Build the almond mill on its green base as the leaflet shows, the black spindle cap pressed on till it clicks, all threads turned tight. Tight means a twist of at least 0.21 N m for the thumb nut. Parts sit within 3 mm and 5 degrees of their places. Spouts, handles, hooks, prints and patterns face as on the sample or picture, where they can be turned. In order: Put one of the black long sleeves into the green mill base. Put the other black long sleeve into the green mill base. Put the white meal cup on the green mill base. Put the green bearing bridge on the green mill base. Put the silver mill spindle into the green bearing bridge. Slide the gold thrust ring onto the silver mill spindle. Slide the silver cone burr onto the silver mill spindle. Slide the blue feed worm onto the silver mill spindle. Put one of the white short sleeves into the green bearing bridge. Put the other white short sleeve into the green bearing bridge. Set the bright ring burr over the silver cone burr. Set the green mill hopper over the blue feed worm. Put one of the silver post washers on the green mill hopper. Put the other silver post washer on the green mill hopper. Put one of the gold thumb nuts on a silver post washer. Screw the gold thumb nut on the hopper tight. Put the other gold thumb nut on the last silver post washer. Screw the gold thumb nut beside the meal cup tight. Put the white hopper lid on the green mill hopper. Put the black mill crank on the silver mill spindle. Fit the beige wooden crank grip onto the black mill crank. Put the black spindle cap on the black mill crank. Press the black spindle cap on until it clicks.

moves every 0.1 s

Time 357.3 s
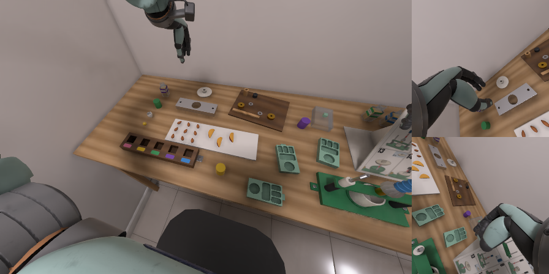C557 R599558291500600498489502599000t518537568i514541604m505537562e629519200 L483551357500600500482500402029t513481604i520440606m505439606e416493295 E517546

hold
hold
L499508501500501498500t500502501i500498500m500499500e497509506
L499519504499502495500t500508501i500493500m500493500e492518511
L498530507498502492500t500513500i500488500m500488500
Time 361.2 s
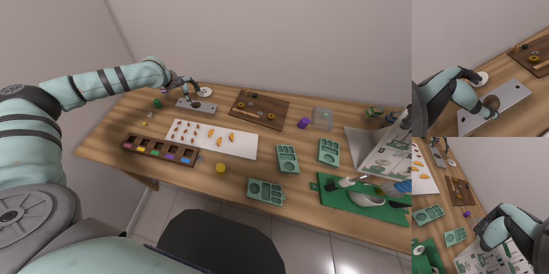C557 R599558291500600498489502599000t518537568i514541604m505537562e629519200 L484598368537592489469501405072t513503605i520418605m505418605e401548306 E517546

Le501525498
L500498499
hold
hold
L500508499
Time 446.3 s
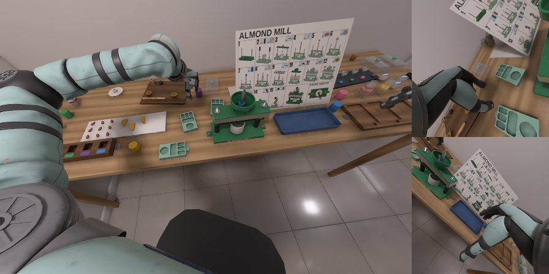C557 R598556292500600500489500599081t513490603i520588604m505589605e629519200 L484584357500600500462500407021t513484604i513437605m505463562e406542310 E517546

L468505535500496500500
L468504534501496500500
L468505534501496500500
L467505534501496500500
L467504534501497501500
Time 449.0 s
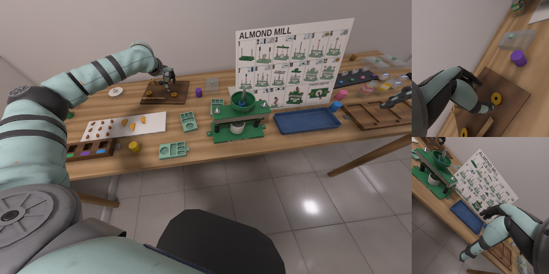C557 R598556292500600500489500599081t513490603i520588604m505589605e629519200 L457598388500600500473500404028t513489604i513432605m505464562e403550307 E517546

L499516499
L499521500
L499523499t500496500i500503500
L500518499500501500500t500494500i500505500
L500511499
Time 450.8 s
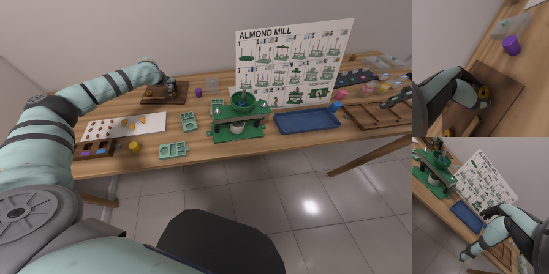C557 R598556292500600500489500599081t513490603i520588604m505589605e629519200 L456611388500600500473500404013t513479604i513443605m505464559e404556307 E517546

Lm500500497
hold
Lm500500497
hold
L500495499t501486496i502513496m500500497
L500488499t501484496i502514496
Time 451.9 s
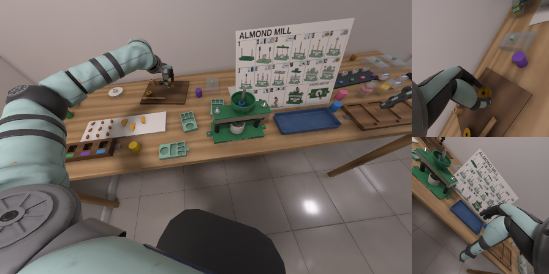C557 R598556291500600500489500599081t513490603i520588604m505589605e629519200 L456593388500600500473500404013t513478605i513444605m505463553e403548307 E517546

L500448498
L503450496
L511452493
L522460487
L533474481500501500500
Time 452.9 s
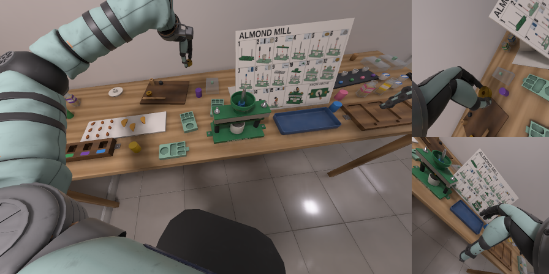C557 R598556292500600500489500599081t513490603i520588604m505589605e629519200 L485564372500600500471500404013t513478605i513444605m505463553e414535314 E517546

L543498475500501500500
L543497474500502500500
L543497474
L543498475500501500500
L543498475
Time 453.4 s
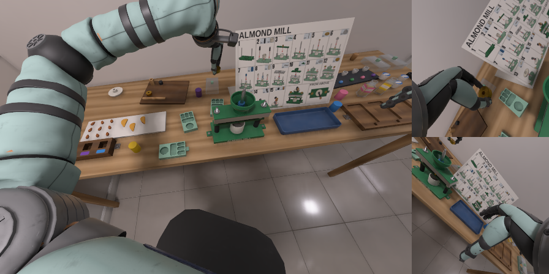C557 R598556291500600500489500599081t513490603i520588604m505589605e629519200 L510563358499600500469500405013t513478605i513444605m505463553e430531319 E517546

L543498475500501499500
L542498475500502499500
L542498475
L542499475
L540501476500501499500
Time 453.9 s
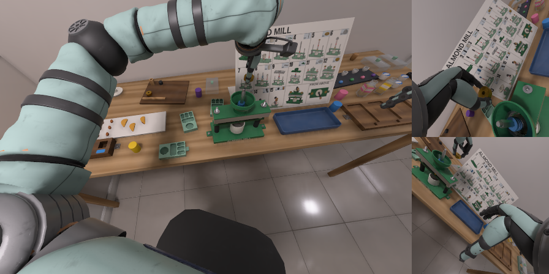C557 R598556291500600500489500599081t513490603i520588604m505589605e629519200 L534563344499600500467499406013t513478605i513444605m505463553e452528320 E517546

L536506478
L526511484
L512515492500501500500
L502512497
L499504498
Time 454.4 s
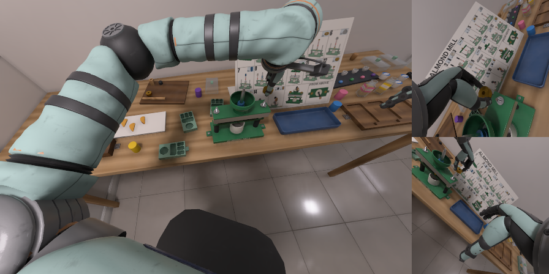C557 R598556291500600500489500599081t513490603i520588604m505589605e629519200 L546570338499600499466499406013t513478605i513444605m505463553e463530318 E517546

hold
hold
hold
hold
L498499500
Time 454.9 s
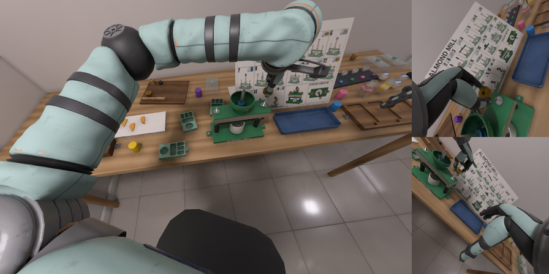C557 R598556291500600500489500599081t513490603i520588604m505589605e629519200 L546570337500600499466499406013t513478605i513444605m505463553e463530319 E517546

hold
hold
hold
hold
hold
L498498499
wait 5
L498499499
L498501498
L499503497
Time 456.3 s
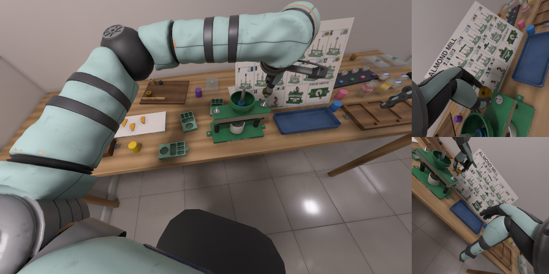C557 R598556291500600500489500599081t513490603i520588604m505589605e629519200 L546571337500600499466499406013t513478605i513444605m505463553e463531319 E517546

L499504497
L499504497
L499503497
L499503497
L498503497
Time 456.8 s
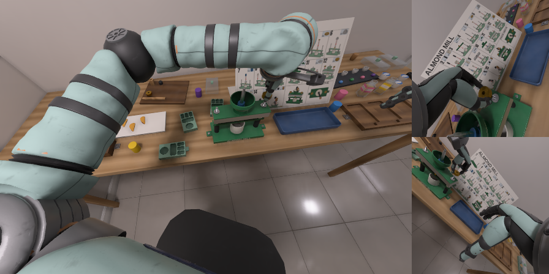C557 R598556291500600500489500599081t513490603i520588604m505589605e629519200 L546574336500600500466499406013t513478605i513444605m505463553e463532319 E517546

L498503498
L499503498t500484495
L499503498
L499503499
L499503500
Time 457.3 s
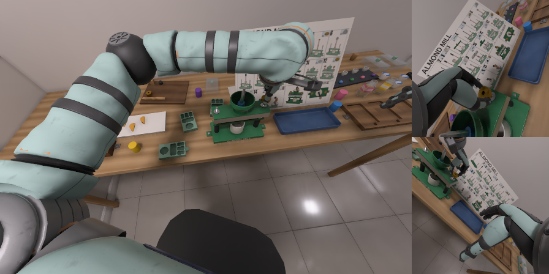C557 R598556291500600500489500599081t513490603i520588604m505589605e629519200 L546577335500600499466499406013t512478604i513444605m505463553e463534319 E517546

L498504500
L498504499
L498504499
L499502500
L499500500
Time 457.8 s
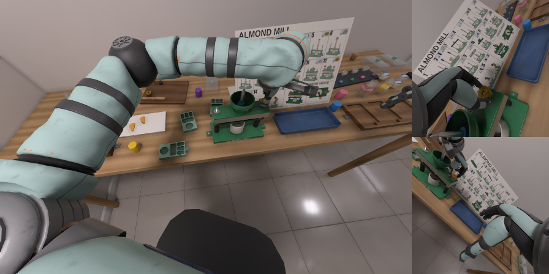C557 R598556291500600500489500599081t513490603i520588604m505589605e629519200 L546579336500600499466499406013t512479604i513444605m505463553e463535319 E517546

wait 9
Lt502484496
hold
Lt502488497i502511497
Lt500496499i500504499
Lt499500500i500499500
Lt500501500i500499500
Lt500501500i500498500
L498499499t500502500i500498500
Lt500505500i500494500m500500501
Lt500508500i500492500m500501505
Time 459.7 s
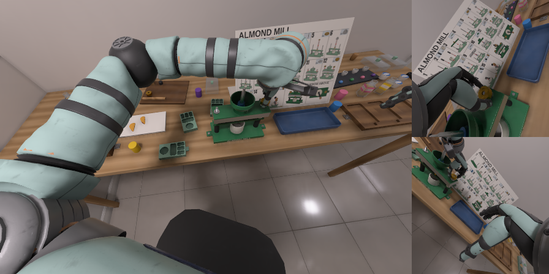C557 R598556291500600500489500599081t513490603i520588604m505589605e629519200 L546580336500600499466499406018t512483605i513440605m505463553e463535319 E517546

Lt501506500m500500505
Lm500500505
Lm500500505
hold
hold
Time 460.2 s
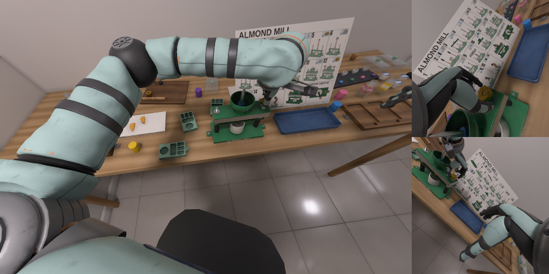C557 R598556291500600500489500599081t513490603i520588604m505589605e629519200 L546579336500600499466499406027t513488605i513434605m505463561e463535319 E517546

L497499494501500499500
L496500489m500500501
L500500488
L505499489
L505499487
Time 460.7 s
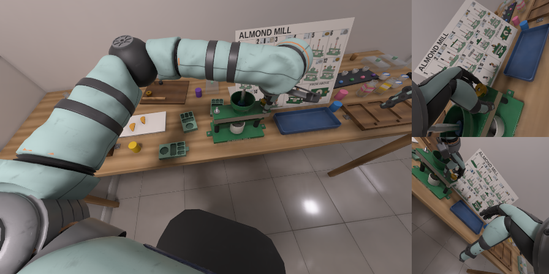C557 R598556291500600500489500599081t513490603i520588604m505589605e629519200 L547580331500600501466501406029t513488605i512430605m505463562e464535319 E517546

L501498485
L495498486i500507500
L490499488i500509500
L486499492i499511499
L482499498i498511499
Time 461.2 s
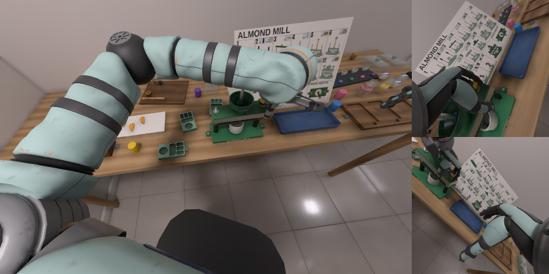C557 R597556291499600500489500599081t513490603i520588604m505589605e628519201 L545580325501600501465501406030t513489605i517429606m505463562e462533319 E517546

L481499505i496510499
L484500510
L492501513i497497500e494509502
L498500514i497494501
L504500513i497491501
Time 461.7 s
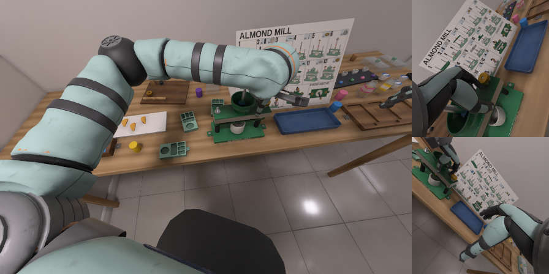C557 R598556292500600500489500599081t513490603i520588604m505589605e629520201 L540580330501600500465501406023t513488605i513443604m505463562e458535320 E517546

L508500510i498489501
L511500505i499490500
L513499500i499493500
L512498495i500497500
L510498491i501500500
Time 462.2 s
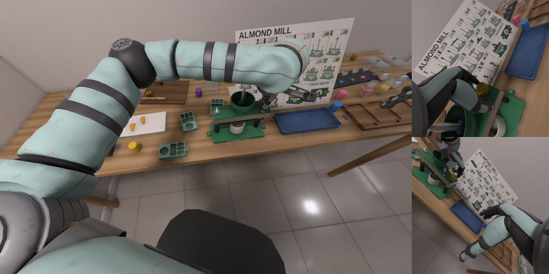C557 R598556291500600500489500599081t513490603i520588604m505589605e629519200 L546580332500600500466500406029t513488605i511429605m505463562e463536319 E517546

L504498488i502503500
L499498486i502505500
L495499487i502506500
L490499488i501509500
L486498492i499511500
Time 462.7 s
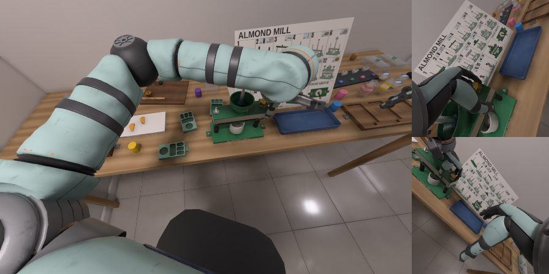C557 R598556291499600500489500599081t513490603i520588604m505589605e628519200 L546580326501600501465501406031t513489605i516426605m505463562e463534319 E517546

L483499498i497513500
L482499505i496512500
L483499511i496505499
L490500514i497498500
L497501514i497495500
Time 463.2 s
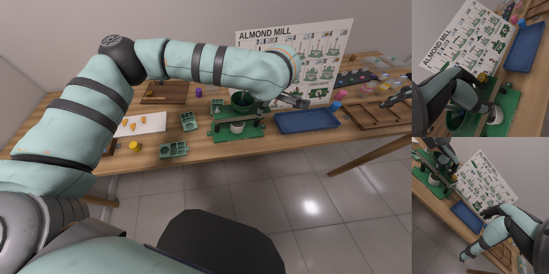C557 R598556292500600500489500599081t513490603i520588604m505589605e629520201 L541580329501600500465501406022t513488605i514444604m505463562e458535321 E517546

L504500513i497492501
L508500510i498490501
L511499506i499489501
L514499500i500492500
L513499495
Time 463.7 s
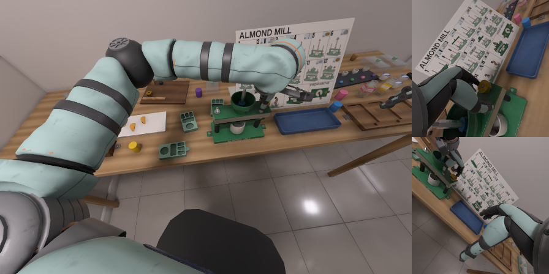C557 R598556292500600500489500599081t513490603i520588604m505589605e629519200 L545580333500600500466500406029t513488605i511431605m505463562e462536319 E517546

L509498491
L504498488i501501500
L499498486i501503500
L494498488i501505500
L490499489i501508500
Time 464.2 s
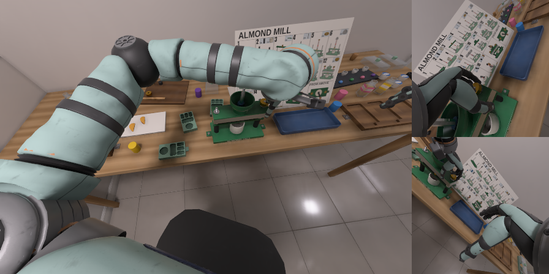C557 R598556291500600500489500599081t513490603i520588604m505589605e628519200 L547580327500600500465501406032t513489605i514424605m505463562e464535319 E517546

L486499492i499512500
L483498497i498514500
L482498504i496515500
L481499510i493514499
L485500516i494505499
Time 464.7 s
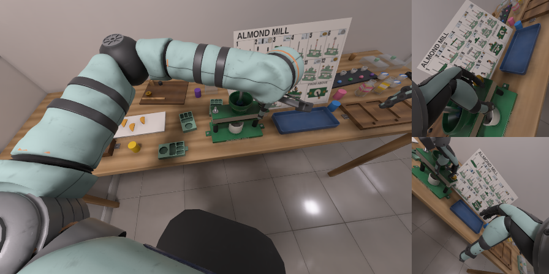C556 R597556292500600500489500599081t513490603i520588604m505589605e628520202 L541580327501600501464501407023t513489605i515442605m505463562e457534321 E517546

L495500516i496498500
L504500513i497495500
L510499509i499493501
L512498504i500491501
L512498499i501492501
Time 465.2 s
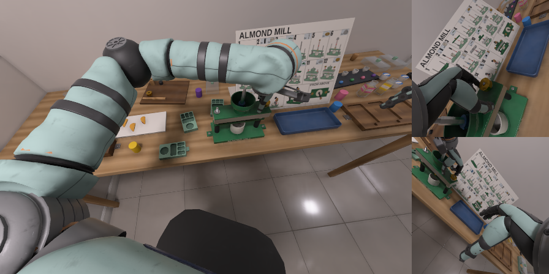C557 R598556291500600500489500599081t513490603i520588604m505589605e629519200 L543581333500600500466500406027t513488605i511434605m505463562e460536320 E517546

L512499495
L510499491i502500500
L504498488
L499498486i501503499
L494498487i500505499
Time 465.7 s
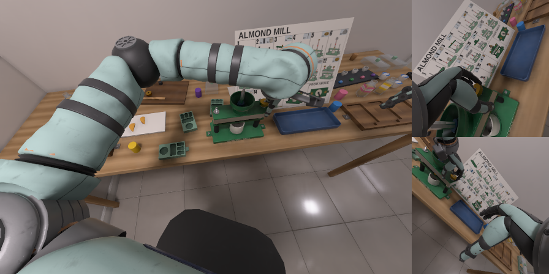C557 R598556291500600500489500599081t513490603i520588604m505589605e628519200 L547581328500600500466500406031t513489605i513427605m505463562e464535319 E517546

L490498489i500507499
L486499493i499510500
L483499497i498511500
L482499504i496511500
L482499511i495507499
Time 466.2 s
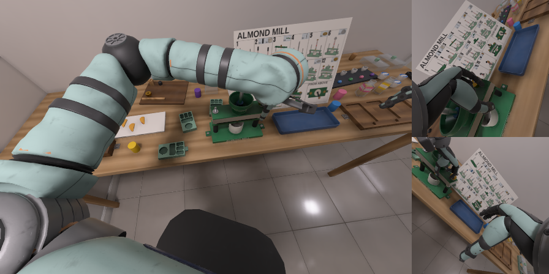C556 R597556292499600500489500599081t513490603i520588604m505589605e628520201 L542581326501600501464501407024t513489605i516440605m505463562e459534321 E517546

L489500515i496499500
L497501515i496495500
L504500513i496492501
L509500510i497490501
L511499505i498490501
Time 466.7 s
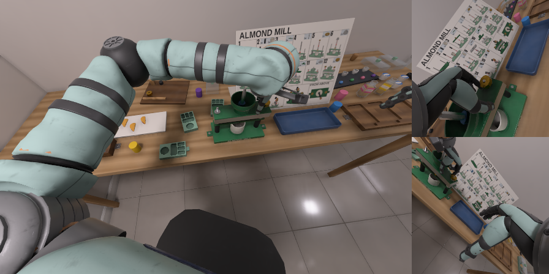C557 R598556292500600500489500599081t513490603i520588604m505589605e629519200 L542581333500600500466500406026t513488605i511437605m505463562e459535320 E517546

L513498500i499493500
L512498495
L509499491
L504498489i501502500
L500498487
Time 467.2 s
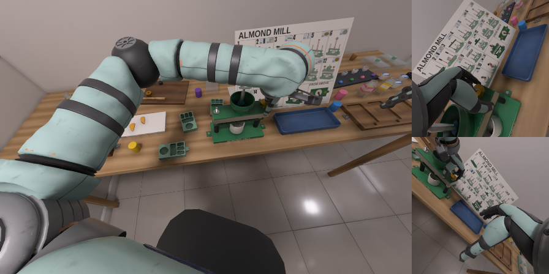C557 R598556291500600500489500599081t513490603i520588604m505589605e629519200 L547581330500600500466500406031t513488605i511427605m505463562e464535319 E517546

L498498491i502506500
Li501509500
L498499498i501511500
Li500511500
Li500511500
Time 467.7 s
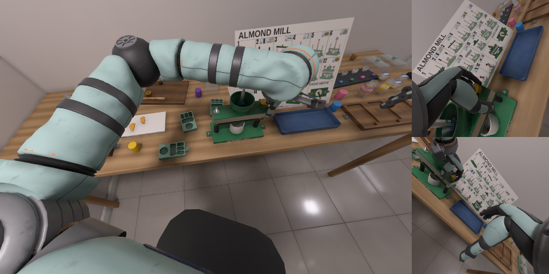C557 R598556291500600500489500599081t513490603i520588604m505589605e628519200 L548581328500600500465500406030t513489605i513430605m505463562e465535319 E517546

L497498499i500510499
L496498499i500509499
L495497498i499507499
L494497497
L493498496500499501500i498503500
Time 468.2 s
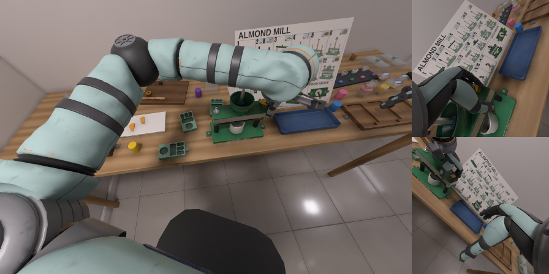C557 R598556291500600500489500599081t513490603i520588604m505589605e628519200 L547581327500600500465500406026t513488605i514437605m505463562e464534319 E517546

L493498496e500502500
L492499497i498500500
L492499498i498497500
L492499499i498496500
L492499500i498494500
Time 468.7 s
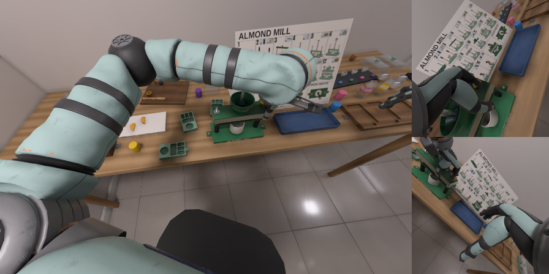C557 R598556292500600500489500599081t513490603i520588604m505589605e629520201 L545581325500600500465500406024t513488605i513439605m505463562e463534319 E517546

L492499501i498494500
L492499502i498493500
L492499503i498492500
L493500504i499491500
L494500505i499491500
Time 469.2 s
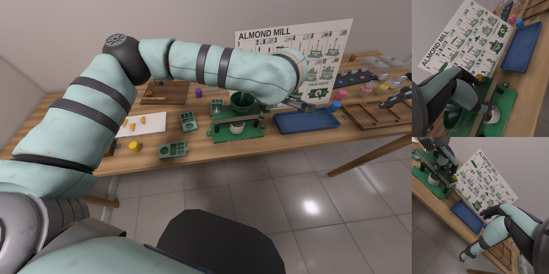C556 R598556292500600500489500599081t513490603i520588604m505589605e629520201 L542581326500600500465500406025t513488605i512438605m505463562e460534320 E517546

L495499506i499490501
L496499507i499489501
L496499508i500488500
L498500508i500488500
L500500507i500488500
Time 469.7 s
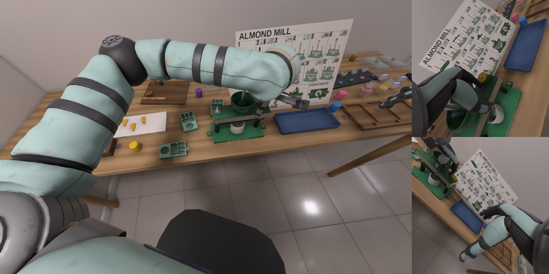C556 R598556292500600500489500599081t513490603i520588604m505589605e629520201 L540581329500600500466500406027t513488605i511434605m505463562e459535321 E517546

L501499507i501490500
L501499506
L501499504i502498499
L501498503i502502500
L502498503i501507500
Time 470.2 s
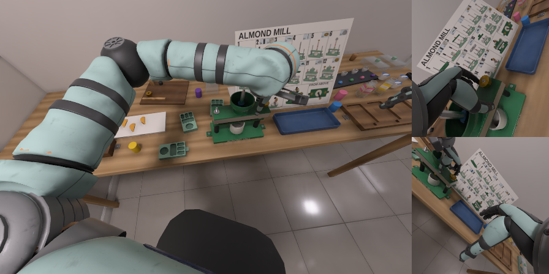C557 R598556292500600500489500599081t513490603i520588604m505589605e629519200 L541581332499600500466500406032t513489605i513425605m505463562e458536320 E517546

L503498502i500507500
L504499502i500506500
L504499501i500505500
L504498500i500505500
L505498498
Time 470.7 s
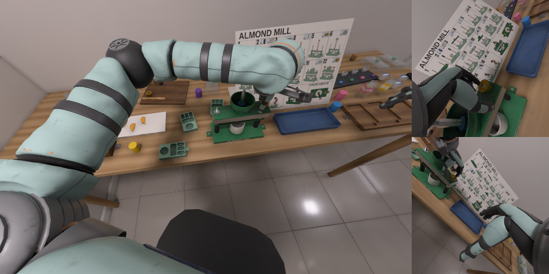C557 R598556292500600500489500599081t513490603i520588604m505589605e629519200 L544581333499600500466500406028t513489605i512432605m505463562e461536320 E517546

L505498497i501504500
L505498496
L504498495i502505500
L503498494i502506500
L502498493
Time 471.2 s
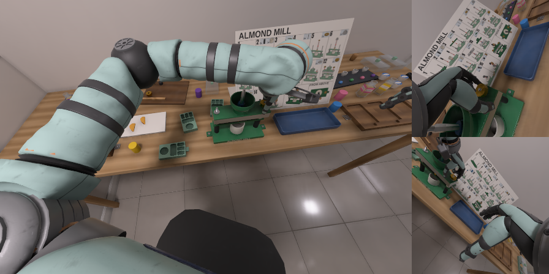C557 R598556291500600500489500599081t513490603i520588604m505589605e629519200 L546581332499600500466500406029t513488605i512431605m505463562e464536319 E517546

L502498493i501507500
L501498492i501508500
L499498492i501509500
L498498492i500510500
L497499492i500511499
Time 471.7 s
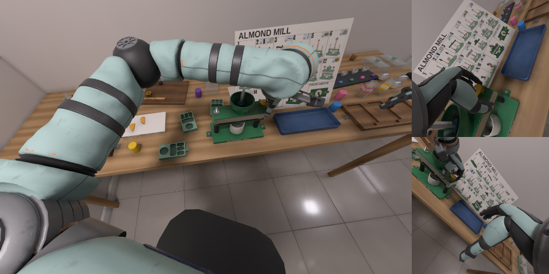C557 R598556291500600500489500599081t513490603i520588604m505589605e628519200 L547581329499600500466500406030t513488605i514429606m505463562e465535318 E517546

L496499492i499512499
L495498492i499514499
L498498501i499514498
Li499514498
Li499511498
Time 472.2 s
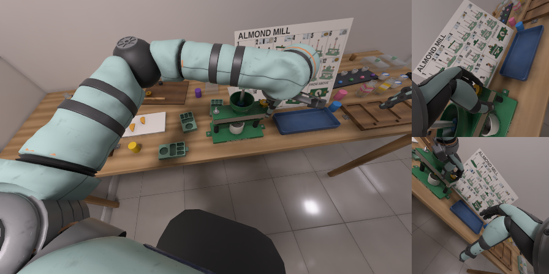C557 R598556291500600500489500599081t513490603i520588604m505589605e628519200 L548581328499600500465500406027t513488605i514435605m505463562e465535319 E517546

hold
Li498508499
hold
hold
Li498507499
hold
hold
Li498507499
hold
Li498506499
hold
hold
Li498506499
Li498505499
hold
hold
hold
Li498505499
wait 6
Li498504499
hold
hold
hold
L496498501
L498497507500499499500i498504500
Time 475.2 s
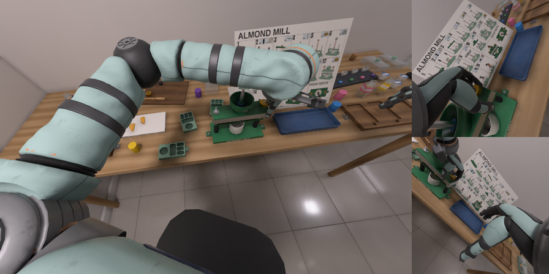C557 R597556292500600500489500599081t513490603i520588604m505589605e628519201 L548581328499600500465500406027t513488605i513434605m505463562e465535319 E517546

L499497513500498499500t500499500i499502500
L497498513500492500500
L495498509500486500500i500497501
L495498505501483500500t500499500i499497501
L496499502501482500500
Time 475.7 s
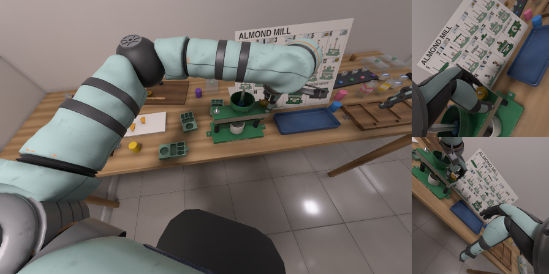C557 R598556292500600500489500599081t513490603i520588604m505589605e629519201 L548581333500600499482499402026t513488605i512435606m505463562e468534318 E517546

L497498501501482500500
L497498501500483500500
L497499501500483500500i501500500
L497499501500483500500
L496498501500483500500
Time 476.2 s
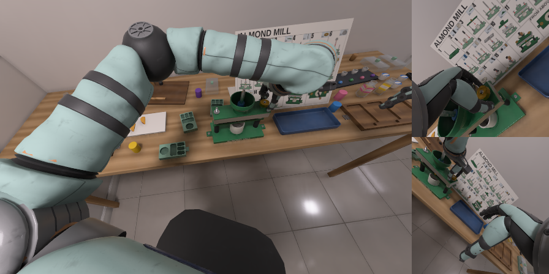C557 R598556292500600500489500599081t513490603i520588604m505589605e629519201 L547581335500600500516500401026t513487605i513435606m505463562e475528314 E517546

L497498500500483500500
L497498500500484500500
L497499500500486500500
L497498501501489500500
L498498500500492500500
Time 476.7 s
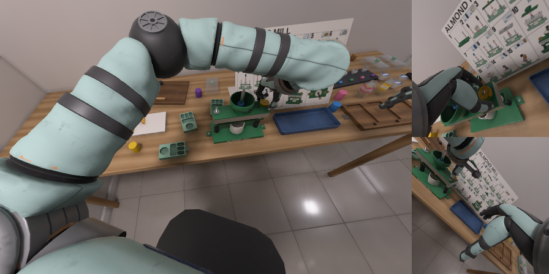C557 R598556292500600500489500599081t513490603i520588604m505589605e629519201 L546581335500600500543500410026t513487605i513435606m505463562e481525310 E517546

L498498500500496500500
hold
hold
hold
L500499499
L501500499500501500500t500497500i500504500
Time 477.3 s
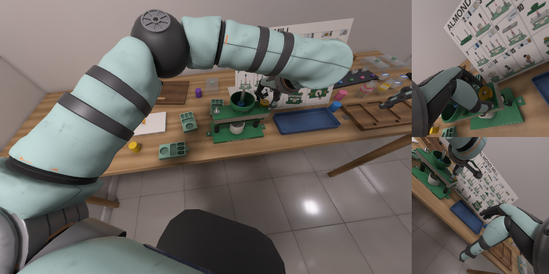C557 R598556292500600500489500599081t513490603i520588604m505589605e629519201 L546581336500600500546500411026t513487605i513435606m505463562e483524310 E517546

Lt500495500i500506500
hold
L499498499t500495500i500507500
Lt500496500i500507500
Lt500496500i500507500
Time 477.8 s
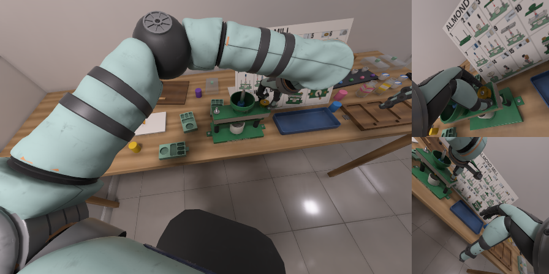C557 R598556292500600500489500599081t513490603i520588604m505589605e629519201 L546581336500600500545500411016t513482605i513442606m505463562e483525310 E517546

Lt500498500i500502499
Lt500489497i501514495m500500499
Lt502477493i504525490m500500497
Lt503468487i506533484
Lt504470488m500500497
Li500530485m500500497
